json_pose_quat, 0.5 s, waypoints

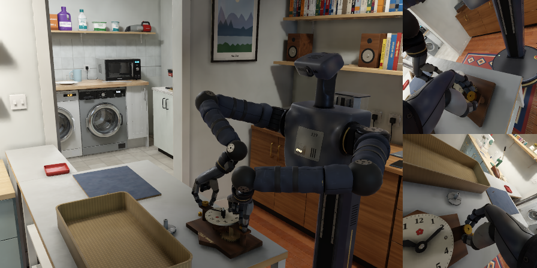R 517 -107 91, 0 0 -100, 74 -67 0, 24, tips 16 27 125, 24 66 126, 7 66 126, -10 43 56, -22 42 51. L 509 99 91, 0 0 -100, 59 81 0, 24, tips 15 -26 124, 24 -64 125, 6 -66 126, -10 -43 56, -22 -42 51. Base. Camera 1220 914 666, -54 -81 -25, -83 55 1
{"right": {"position": [0.517, -0.107, 0.091], "rotation": [0.001, 0.913, 0.407, -0.002], "gripper": 0.024, "thumb": [0.016, 0.027, 0.125], "index": [0.024, 0.066, 0.126], "middle": [0.007, 0.066, 0.126], "ring": [-0.010, 0.043, 0.056], "little": [-0.022, 0.042, 0.051]}, "left": {"position": [0.509, 0.099, 0.091], "rotation": [0.002, 0.310, 0.951, 0.002], "gripper": 0.024, "thumb": [0.015, -0.026, 0.124], "index": [0.024, -0.064, 0.125], "middle": [0.006, -0.066, 0.126], "ring": [-0.010, -0.043, 0.056], "little": [-0.022, -0.042, 0.051]}, "base": [0.000, 0.000, 0.000]}

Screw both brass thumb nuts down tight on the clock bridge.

{"right": {"position": [0.518, -0.108, 0.091], "rotation": [0.001, 0.641, 0.767, 0.001], "gripper": 0.031, "thumb": [0.015, 0.024, 0.125], "index": [0.024, 0.069, 0.125], "middle": [0.007, 0.070, 0.126], "ring": [-0.010, 0.040, 0.064], "little": [-0.021, 0.039, 0.058]}, "left": {"position": [0.510, 0.099, 0.091], "rotation": [0.003, -0.143, 0.990, 0.001], "gripper": 0.031, "thumb": [0.015, -0.024, 0.124], "index": [0.024, -0.070, 0.125], "middle": [0.006, -0.070, 0.125], "ring": [-0.010, -0.040, 0.064], "little": [-0.021, -0.040, 0.056]}}
